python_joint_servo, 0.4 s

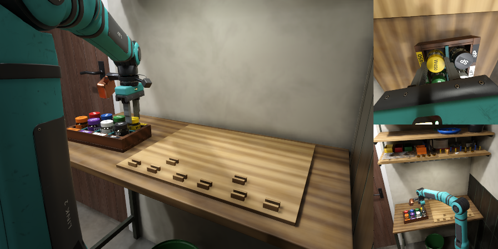R joints -27 0 105 0 74 -69, 588 267 84, 0 0 -100, -99 -10 0, 41. Camera -65 -295 331, 84 44 -31, 46 -89 -2
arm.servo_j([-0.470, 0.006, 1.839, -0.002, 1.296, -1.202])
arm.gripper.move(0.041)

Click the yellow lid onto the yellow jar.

arm.servo_j([-0.470, 0.007, 1.842, -0.002, 1.293, -1.202])
arm.gripper.move(0.055)
